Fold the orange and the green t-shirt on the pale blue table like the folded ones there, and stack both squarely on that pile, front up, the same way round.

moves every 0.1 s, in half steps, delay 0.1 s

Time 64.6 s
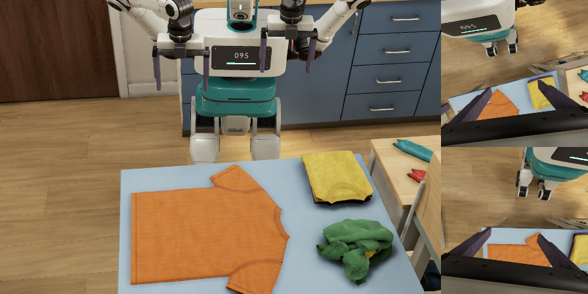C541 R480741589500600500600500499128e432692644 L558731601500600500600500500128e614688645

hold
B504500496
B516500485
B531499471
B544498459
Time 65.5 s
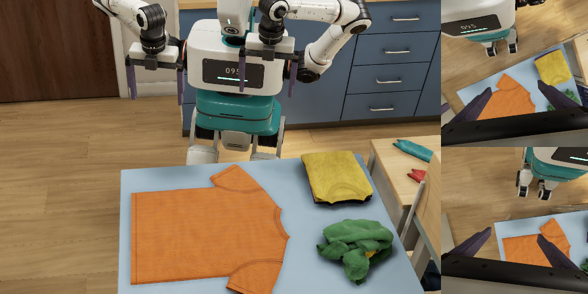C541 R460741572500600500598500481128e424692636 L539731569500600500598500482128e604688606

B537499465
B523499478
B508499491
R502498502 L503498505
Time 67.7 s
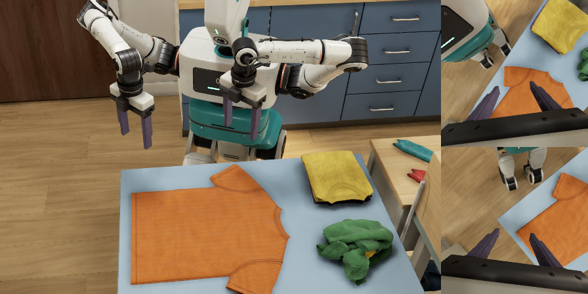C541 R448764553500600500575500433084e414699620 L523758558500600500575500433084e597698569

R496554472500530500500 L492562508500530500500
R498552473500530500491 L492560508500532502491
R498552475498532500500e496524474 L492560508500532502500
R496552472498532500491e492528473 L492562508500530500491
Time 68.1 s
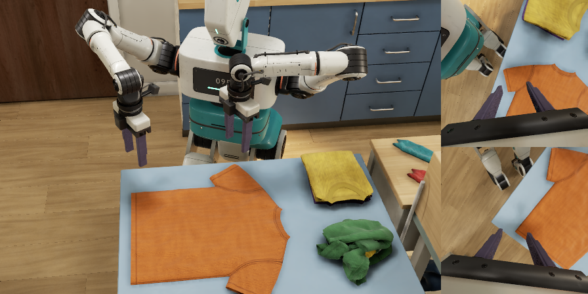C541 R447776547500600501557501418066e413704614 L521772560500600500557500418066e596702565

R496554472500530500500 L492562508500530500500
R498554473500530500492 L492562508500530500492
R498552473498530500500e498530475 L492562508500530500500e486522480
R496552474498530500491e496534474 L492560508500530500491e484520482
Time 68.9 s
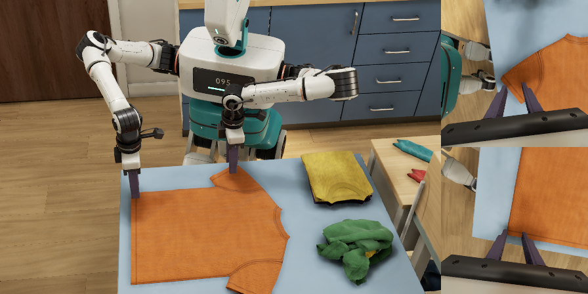C541 R446799536500600501513501401040e414716602 L518799564500600500514500401040e590712555

Le500498500
L500500500500500500500
R500502500 L500500500
R500510500 L502510500
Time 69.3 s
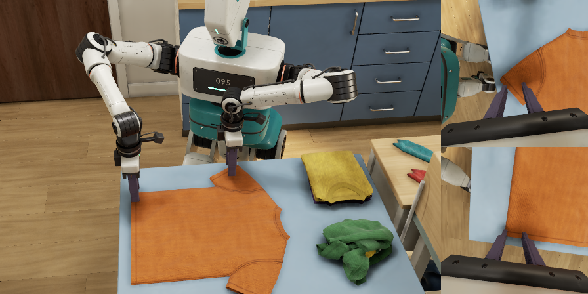C541 R446800535500600500512500401040e414716602 L518800564500600500511500401040e589712554

R500520502e493516494 L502520500
R500522502e489524493 L502522500
R500520502e491520496 L502518500
R500512500e495512495 L502512500
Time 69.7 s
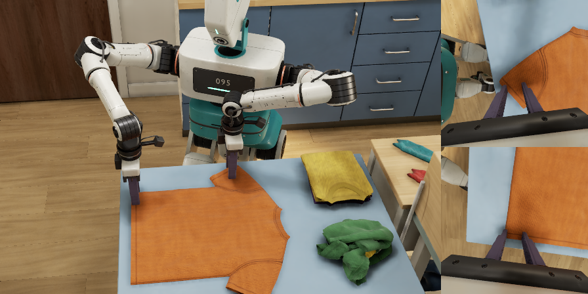C541 R445804535500600500512500401040e413719601 L518804564500600500511500401040e589714554

R500508498 L500508500
R500508500 L500508500
R500508500 L500508500
R500510500 L500510500
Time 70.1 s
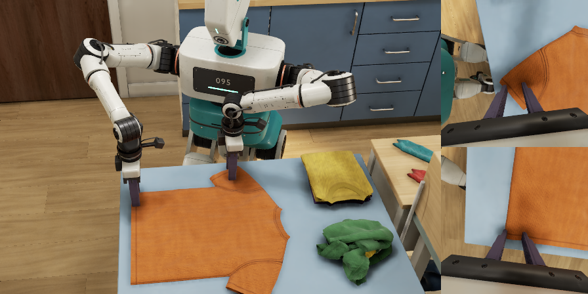C541 R445805535500600499512499401040e412720601 L518805564500600500511499401040e588714553

R500510500502500500500
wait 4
R500508500 L500508500
R500504500502500500496 L500506498500500500496
R500504498 L500504498
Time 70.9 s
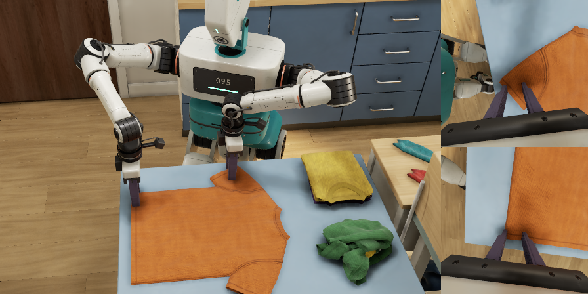C541 R445805535500600499512499401040e412720601 L518805564500600500511500401040e588715553

R501504496500500500490 L501504496500500500490
R501504494 L501504494
R499504496500500498497 L502504492500500500490
R499504494 L502504492500500500497
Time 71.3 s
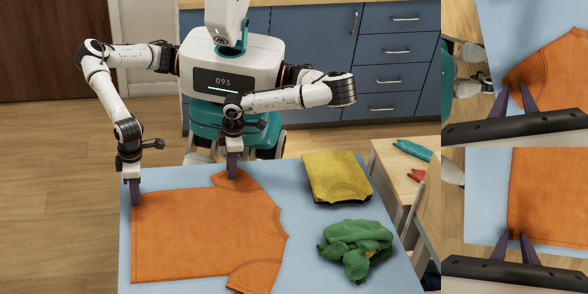C541 R446805534500600499512499401027e412720600 L518805564500600500511500401030e589715553

R501504494502500500496 L502504492500500500492
R501506494 L501504494
R501506496500500500495 L501504494500500500490
R501504496 L502504492
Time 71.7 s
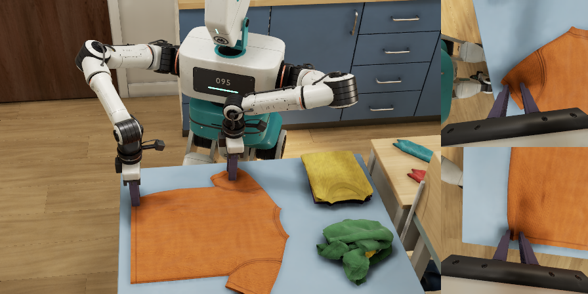C541 R446805533500600500512500401018e413721599 L518805562500600500511500401021e590715553

R501504496500500500496 L502504492500500498493
R501506494 L502504492
R501504494502500500493 L501504494498500500493
R500504492502500500493 L502504492498500500493
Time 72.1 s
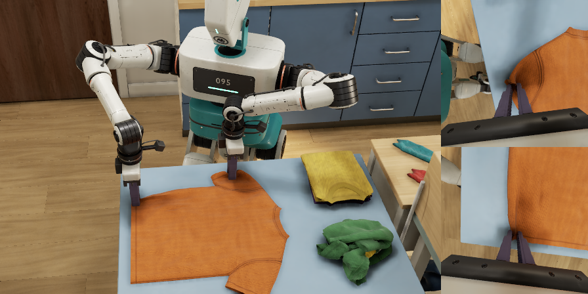C541 R446805532500600499511499401006e414721599 L518805561500600500511500401006e590716553

R500506492 L502504490
R501506494
L501506494
hold
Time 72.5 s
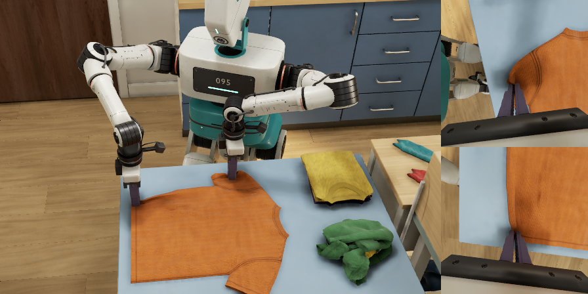C541 R446805531500600500511500401006e415722597 L519805560500600500511500401005e590716553

hold
hold
R500494498502500498500 L501480496504500501500
R500484498506500499500 L502456492508500502500
R501480496506500501495 L501446488510500500500e516490510
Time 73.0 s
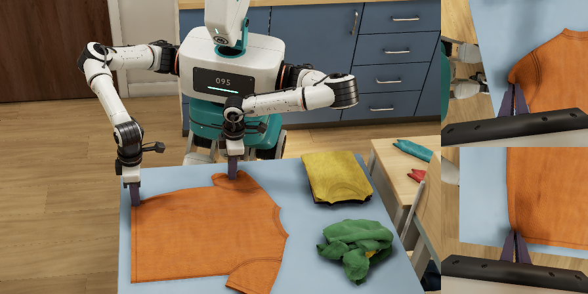C541 R446805531500600501511501401005e415722597 L519804560500600501511501401005e591716553

R501484496506500501500 L502448484510500500500e510492509
R499488496506500499500 L501454478510500500500e509496504
R499490494506500499500 L502458472510500502500
R502490490506500501500 L503460468510500502500
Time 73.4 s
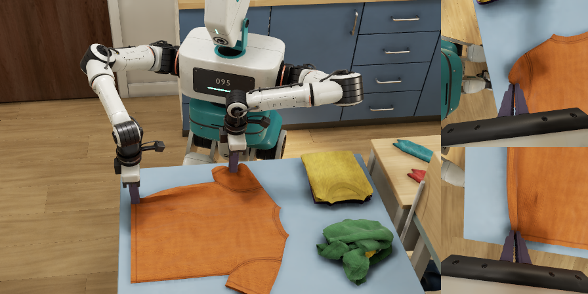C541 R446801530500600505511505401005e418722595 L519792556499600509511509401005e594715554

R502492490508500502500 L504464464510500500500
R500492490508500502500 L504470458508500500500
R501494488506500501500 L504474456508500500500
R501494488506500501500 L506478454510500500500
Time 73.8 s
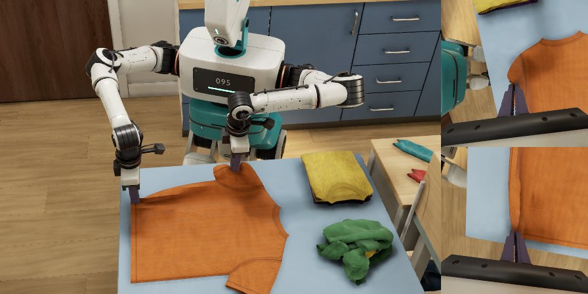C541 R446799528499599511511511401004e423723591 L520784548498599516511516402005e595716554

R501496488506500501500 L505484450510500500500
R501498486506500501500 L506490446508500500500e481508492
R501500486506500501500 L505494450508500502500e481506492
R501500494504500501500 L503498470e489506493
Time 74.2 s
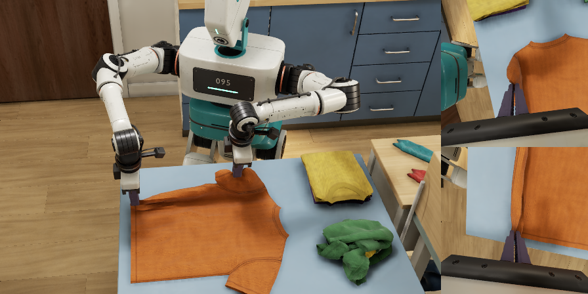C541 R447798525498599515511515402004e428726587 L521780537498597524511524404005e591719551

R500500498
hold
hold
hold
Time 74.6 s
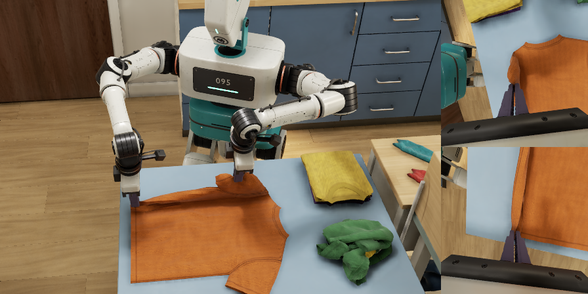C541 R447798524498599517511517402004e430727586 L522780533497597526511526404005e590719551

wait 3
R500500502
R499500506 L499500504 B502500502
R500500510 L500500508 B504500503
R499500514 L500500510 B506500505
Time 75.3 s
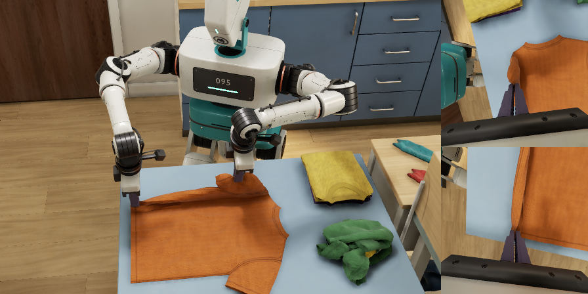C541 R447798524498599517511517402004e429726586 L522780533497597526511526404005e590719551

R497500520502502500500 L498500516500502500500 B508500507
R497500524 L497500520 B510500508
R495500530500502498500 L497500522500502500500 B512500509
R494500534500504498500 L494500525502504498500 B513500510
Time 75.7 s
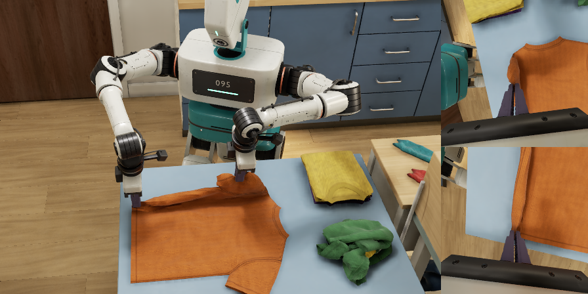C541 R448798524497598517512517402004e426724583 L523780533497597525512525404005e592719549

R492500535 L494500527 B514500512
R492500537502504500500 L494502527500504500500 B515500512
R491500541502506500500e475480529 L491500529500504500500 B516500512
R488500542e472482531 L489500528500504500500 B515501512
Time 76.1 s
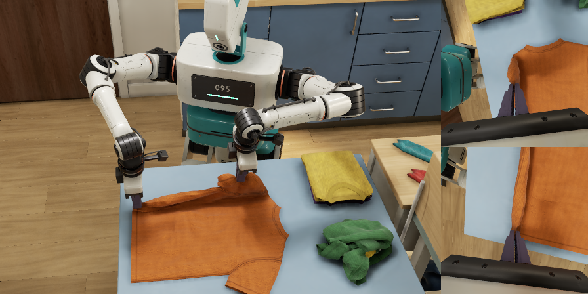C541 R449798523498599517513517402004e419721579 L524780533497597526513526404005e594718546

R487500540500504500500 L489500528500506500500 B515501513
R489498540500506500500 L489498528 B515500512
R487500540 L488500526502504500500e493490505 B514500511
R486500536502504498500 L486500524502506500500 B512500510
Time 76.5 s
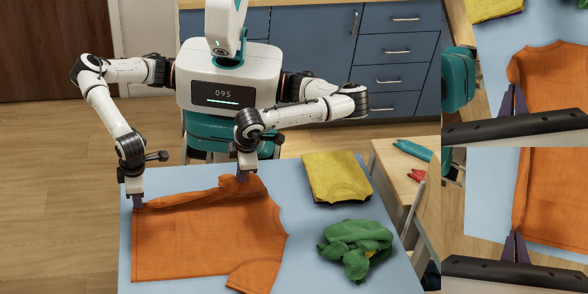C541 R449798523498599517513517402004e413718576 L524780533497597525513526404005e596717543

R488500534502504500500 L489500522 B511500509
R489500528502504500500 L490500518500504500500 B510500508
R488500524502504500500 L491500514 B508500507
R490500518 L491500510500502500500 B506500505
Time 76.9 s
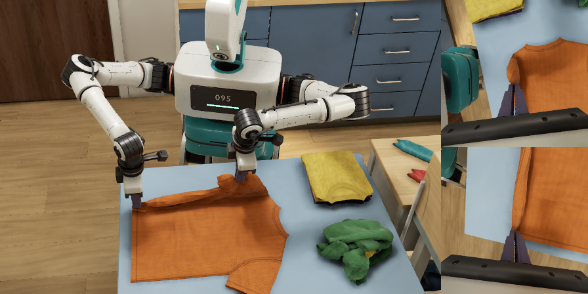C541 R448798523498599517513517402004e409717573 L523780533497597526512526404005e596716540

R493500515500502500500 L494500507500502500500 B504500503
R494500509 L495500503500504500500
R495500505500502500500 L496500501
R495500503500502500500 L496498499
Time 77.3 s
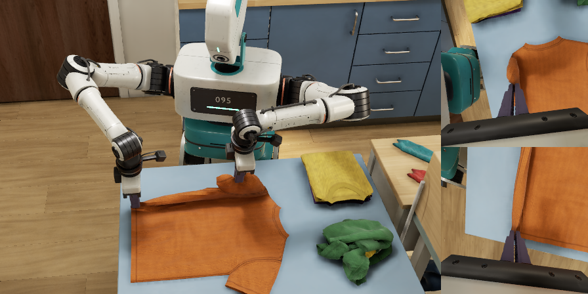C541 R447798523498598517512517402004e406717572 L522780533497597526511526404005e595716539

R498500502
L498500500
hold
hold
hold
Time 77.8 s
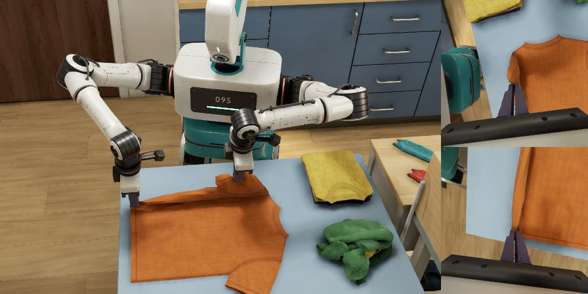C541 R446798524498599517511517402004e406717573 L521780533497597526511526404005e594716539

hold
R500502492512500501500 L503506476510500500500
R502502484524500503500 L507514452522500503500
R504506481528500504500 L509524443526500504500
R504506484528498504500 L508526448524500503500
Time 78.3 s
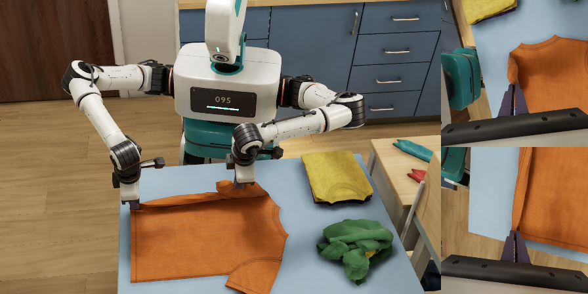C541 R447798522497596528511529405004e410719568 L522782526496593536511536407005e593720536

R501506488526498502500 L505534452522500503500
R500508490524500503500 L505544452520500503500e462544477
R500510492524500503500 L504548458518500500500e459542482
R501510494524500503500 L504546466518500502500
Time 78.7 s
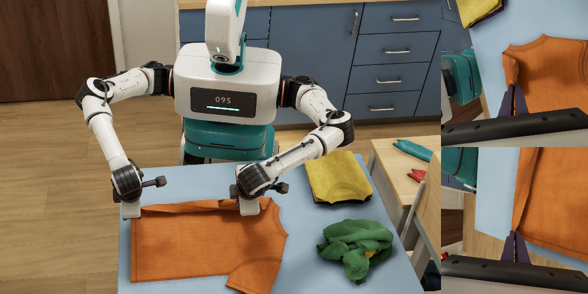C541 R447800519495588547510547412004e421725557 L524790515494585552510552415004e586730530

R501510494522500503500 L502546472516500502500
R501510496518500502500 L503540478512498501500
R500510500516500502500e550520477 L501534486508500500500
R498506498514500503500e560508481 L500530490508500500500
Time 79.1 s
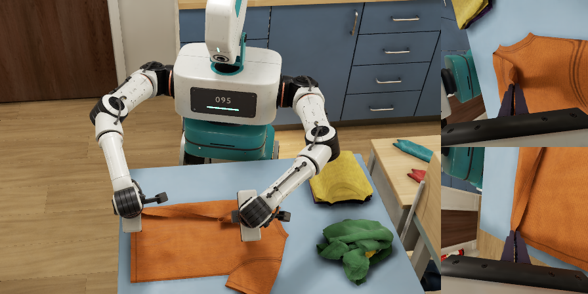C541 R447802518494580560509560421004e431734550 L525799510493579561509562422004e577741527

L499520494
L500506498502500500500
hold
R500500500
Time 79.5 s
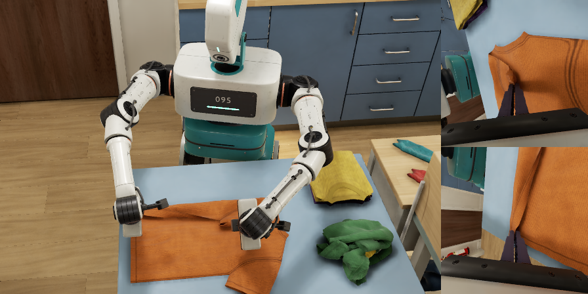C541 R447802518493577563509564423004e439735547 L525802509492576564509565424004e573745526

R500500500502500500500 L500502500498500500500
R500500500
L500500500
hold
